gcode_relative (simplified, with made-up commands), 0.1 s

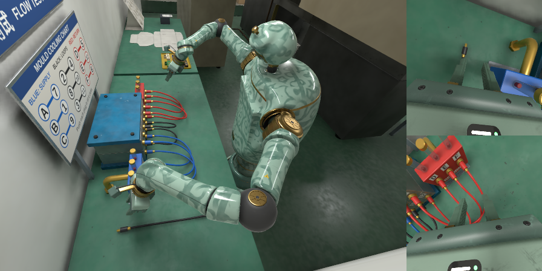R 521 -308 207, 45 -14 -88, -29 -96 0, 34. L 584 411 132, 45 11 -89, 24 -97 0, 34. Base. Camera 394 666 790, -8 -67 -74, -100 2 9

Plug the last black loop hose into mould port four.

T2 G91 G1 X8.4 Y10.1 Z-15.3 A-0.2 B0.0 C0.2 S33.5
